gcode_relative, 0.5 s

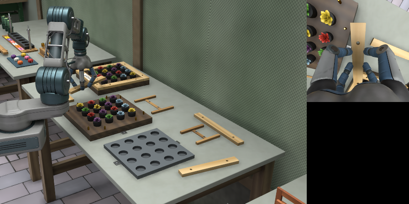R 401 373 102, 0 0 -100, 18 98 0, 47, tips 0 -33 157, 34 0 157, 0 34 157, -33 0 157. Base. Camera 87 -1547 894, 31 85 -42, 94 -34 1

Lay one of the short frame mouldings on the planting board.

G91 G1 X5.1 Y-58.3 Z-8.2 A0.2 B-0.1 C-17.8 S32.9
